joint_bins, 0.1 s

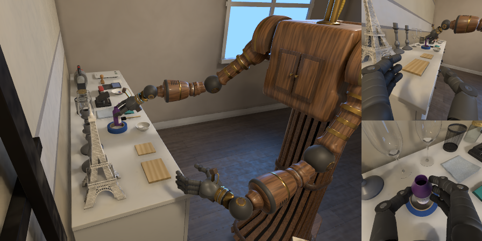R joints 26 32 59 5 -38 118, 715 -633 106, 68 -44 -58, -53 -85 1, 37, tips 0 -27 145, 23 23 146, 0 27 147, -23 24 146. L joints 16 -4 61 -89 72 167, 596 -23 102, 29 -96 0, -96 -29 0, 84, tips 0 52 145, 23 -50 147, 0 -50 147, -23 -50 147. Torso joints 847. Camera 970 587 707, -42 -78 -47, -89 46 3

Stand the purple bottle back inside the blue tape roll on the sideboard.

130 127 123 128 131 126 43 128 128 128 128 128 128 128 128 128 128 128 128 128 128 128 128 128 128 171 128 128 128 128 128 128 128 128 128 128 128 128 128
